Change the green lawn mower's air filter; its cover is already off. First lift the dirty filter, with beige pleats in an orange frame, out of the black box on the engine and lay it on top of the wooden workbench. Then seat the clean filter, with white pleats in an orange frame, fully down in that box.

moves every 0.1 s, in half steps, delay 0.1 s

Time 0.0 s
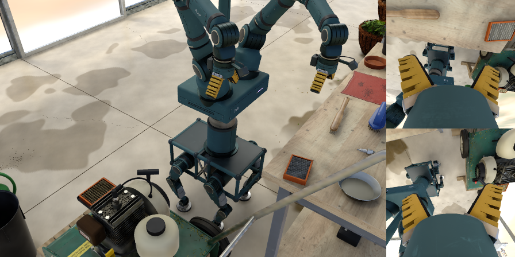C538 R524655501500600500437500422087e487590576 L618667527500600500437500423087e603603608

hold
R492504499500504500500 L505498508
R478510496500508500500 L509496519
R455522493500516500500 L521494541
R431534489500526500500 L532490560
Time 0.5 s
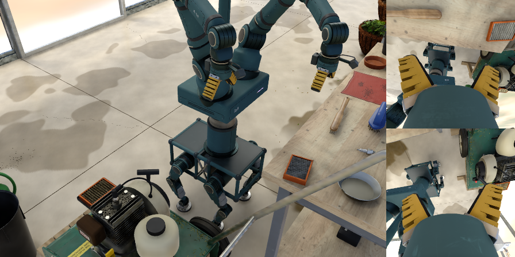C538 R521657501500600500434500425087e487590576 L620667529500600500437500423087e603602610

R411544487500534500500 L539488573
R403548485500538500500 L540486577
R401548485500538500500 L540486577
R401548483500538502500 L540486577
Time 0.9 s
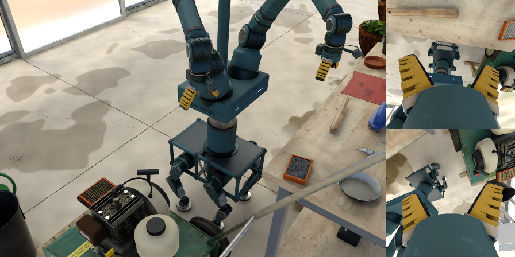C538 R502666498501600500417501444087e487590576 L628664545500600500437500423087e606597623

R401548483500538502500 L540488577
R401550483500540500500 L540488577
R401550483498538500500 L535490566
R401550483498538502500 L528492550
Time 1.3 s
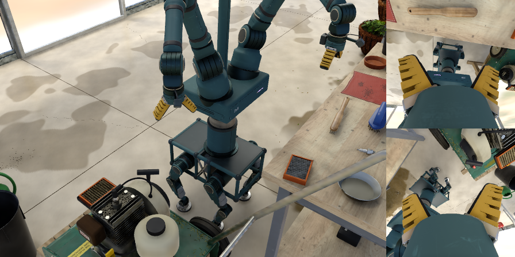C538 R481677494501600500405501470087e489590570 L636661561500600500437500423087e607593637

R402548483500538502500 L516494531
R402548481500540502500 L509496517
R402550481500544500500 L505498510
R408550483498546500500
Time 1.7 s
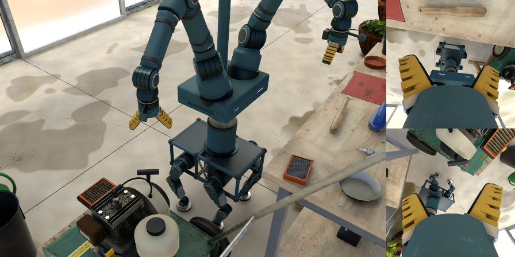C538 R459687491500600500400500499087e492593556 L640660568500600500437500423087e607592643

R421548486498546502500
R429546487500548502500
R431550485500540500500 L500500500
R423560484500530500500
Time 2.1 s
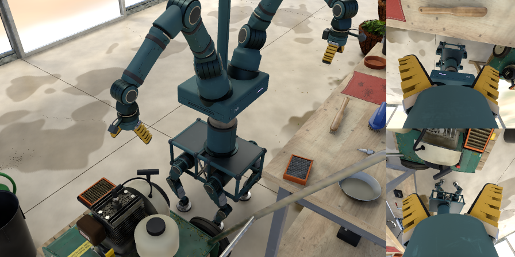C538 R442697488500600501406500533087e492601539 L640660568500600500437500423087e607592643

R418570482498524502500
R420576482498524502500
R431576483500526500500
R439578482500530500500
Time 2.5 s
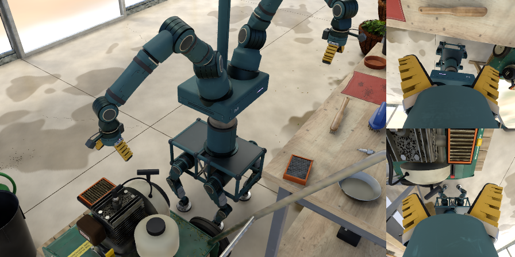C538 R425712484500600500414500551087e486615524 L640660568500600500437500423087e607592643

R453568485498524500500
R467552488498512500500
R481534493498504502500
R492520497
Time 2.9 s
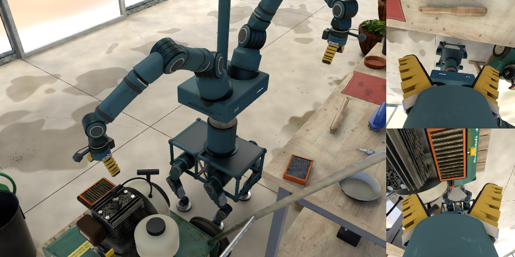C538 R416726481501600500422500562087e478630516 L640660568500600500437500423087e607592643

R496508498500500500500
hold
hold
hold
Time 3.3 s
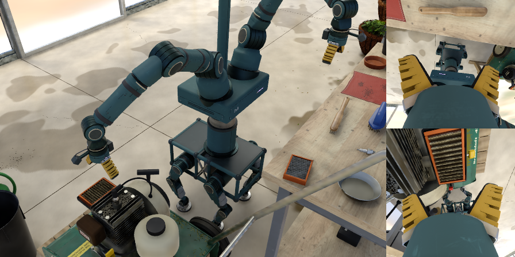C538 R415727481500600500422500563087e477633515 L640660568500600500437500423087e607592643

hold
R500502498
R496510494
R491522491
R487542485
R485562483
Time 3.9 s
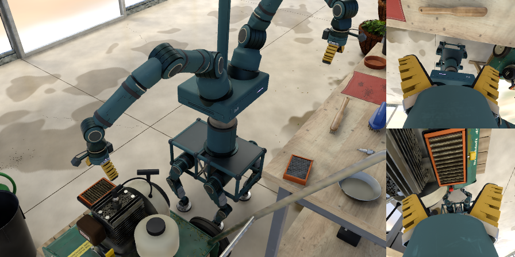C538 R414729480500600500422500563087e476635514 L640660568500600500437500423087e607592643

R487568487
R493564492
R498548498
R500536500
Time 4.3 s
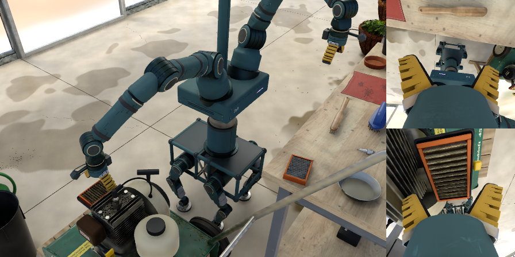C538 R412743477500600500422500563087e472646511 L640660568500600500437500423087e607592643

R498520500
R500512500
R500504500
hold
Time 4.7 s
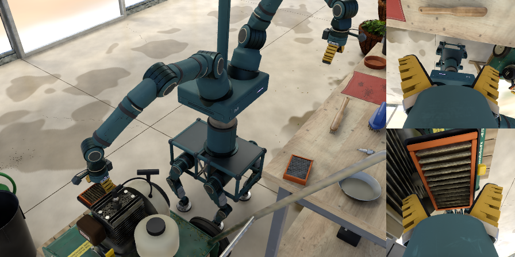C538 R411748477500600500422500563087e471650510 L640660568500600500437500423087e607592643

hold
R500500500500502500460
R500500500500502500460
R500500500500500500460
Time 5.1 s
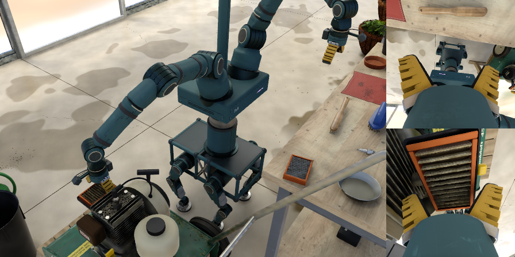C538 R412748477500600500423500563087e471650510 L640660568500600500437500423087e607592643

hold
hold
hold
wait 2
R500500500500500500460
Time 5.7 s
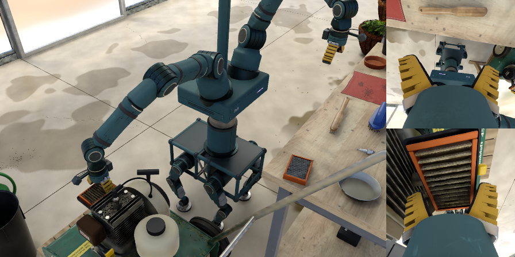C538 R411748477500600500422500563072e471650510 L640660568500600500437500423087e607592643

R500504500500500500490
R500496500500500500490
R500482500500500500490
R500460500500500500490
